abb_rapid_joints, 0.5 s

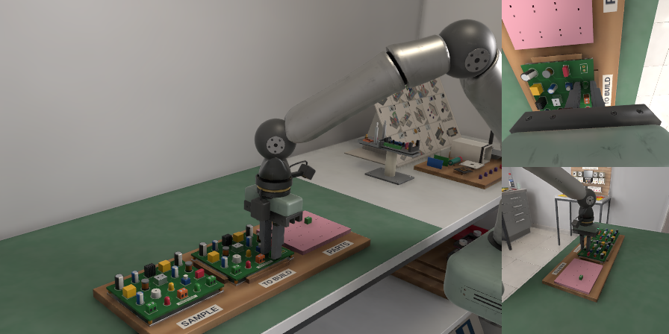R joints -74 41 -25 88 19 56 133, 351 487 900, 0 0 -100, -100 -1 0, 18. Torso joints 478. Camera -306 1200 1397, 67 -67 -32, -70 -72 3
MoveAbsJ [-74.3,40.6,-25.2,87.6,19.4,56.3,133.2], vmax, fine, tool0;
g_MoveTo 17.7;
Set_torso [477.6];

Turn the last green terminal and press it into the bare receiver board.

MoveAbsJ [-74.4,39.0,-25.6,88.0,18.8,57.5,133.2], vmax, fine, tool0;
